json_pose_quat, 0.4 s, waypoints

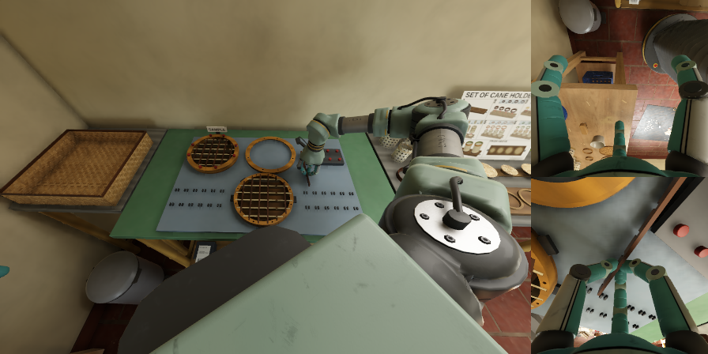R 416 -444 39, 0 0 -100, -44 -90 0, 1, tips 0 -11 147, 6 5 145, -5 5 146. L 359 401 317, 0 0 -100, 0 -100 0, 142, tips 0 82 147, 71 -41 147, -71 -41 147. Base. Head -30 53. Camera 89 -38 644, 52 -31 -80, -51 -86 0
{"right": {"position": [0.416, -0.444, 0.039], "rotation": [0.000, -0.974, 0.228, -0.001], "gripper": 0.001, "thumb": [0.000, -0.011, 0.147], "index": [0.006, 0.005, 0.145], "middle": [-0.005, 0.005, 0.146]}, "left": {"position": [0.359, 0.401, 0.317], "rotation": [0.000, 1.000, 0.000, -0.001], "gripper": 0.142, "thumb": [0.000, 0.082, 0.147], "index": [0.071, -0.041, 0.147], "middle": [-0.071, -0.041, 0.147]}, "base": [0.000, 0.000, 0.000], "head": [-0.531, 0.919]}

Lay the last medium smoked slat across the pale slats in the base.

{"right": {"position": [0.393, -0.376, 0.075], "rotation": [0.002, -0.973, 0.229, 0.000], "gripper": 0.002, "thumb": [0.000, 0.004, 0.139], "index": [-0.010, -0.005, 0.135], "middle": [0.009, -0.006, 0.135]}, "left": {"position": [0.358, 0.402, 0.317], "rotation": [0.000, 1.000, 0.000, 0.000]}, "base": [0.000, 0.000, 0.001]}
